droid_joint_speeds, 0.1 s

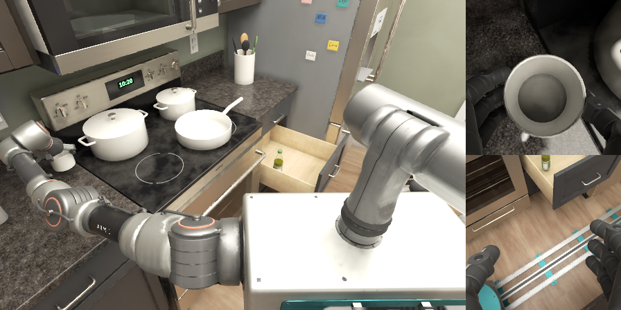R joints -10 121 -17 131 -133 10 -31, 458 -380 983, 64 29 -71, 42 -91 0, 99, tips 0 -59 145, 23 58 147, 0 57 146, -23 57 147. L joints 56 62 -3 30 -130 65 -118, 617 867 1014, 57 26 -78, 41 -91 0, 75, tips 0 48 145, 23 -43 146, 0 -45 147, -23 -40 146. Torso joints 702. Base. Camera -203 200 1657, 78 -1 -62, -1 -100 0

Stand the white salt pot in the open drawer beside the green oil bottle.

[0.00, 0.02, 0.01, 0.00, 0.01, 0.00, 0.00, 0.21, 0.000, 0.000, 0.000, 0.000, 0.000, 0.000, 0.000, 0.000, 0.000, 0.000, 0.000, 0.000, -0.88, 0.28, 0.40, 1.22, 0.40, 0.46, 0.52, 0.52, 0.000, 0.000, 0.000, 0.000, 0.000, 0.000, 0.000, 0.000, 0.000, 0.000, 0.000, 0.000, -0.004, 0.000, 0.000, 0.00]
